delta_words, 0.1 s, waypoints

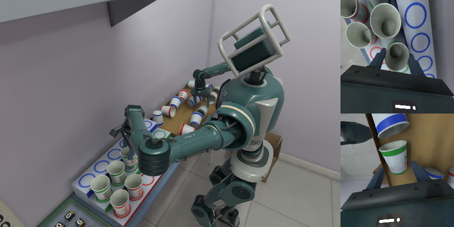R 202 772 1118, 15 99 -8, -89 17 43, 74. L -197 696 639, -23 97 -12, -49 -1 87, 60. Base. Camera 1703, 0 60 80, 100 1 0

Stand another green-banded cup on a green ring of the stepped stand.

R right 8 down 42 near 3 tipaway 0 L left 1 down 20 tipleft 1 close 2
